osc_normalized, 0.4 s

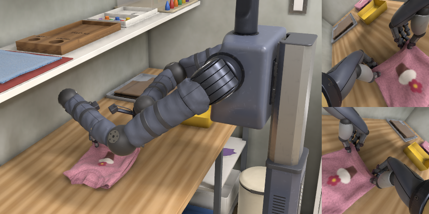R 426 93 57, 11 16 -98, 55 -83 -7, 3, tips 17 35 125, 23 54 126, 3 52 126, -13 47 122, -28 49 110. L 554 108 55, -14 10 -99, 11 99 9, 4, tips 15 -33 125, 22 -53 126, 5 -51 126, -13 -47 122, -28 -49 110. Base. Camera -294 1288 798, 41 -83 -39, -90 -44 -2

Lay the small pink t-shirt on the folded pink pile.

[-0.033, -0.030, 0.161, 0.000, 0.001, 0.031, 1.00, 0.000, 0.000, 0.000, 0.000, 0.000, 0.000, 0.000, 0.000, 0.000, 0.000, 0.000, 0.000, 0.000, 0.000, 0.000, -0.035, -0.014, 0.156, 0.000, -0.001, 0.032, 1.00, 0.000, 0.000, 0.000, 0.000, 0.000, 0.000, 0.000, 0.000, 0.000, 0.000, 0.000, 0.000, 0.000, 0.000, 0.000, 0.000, 0.000, 0.000]
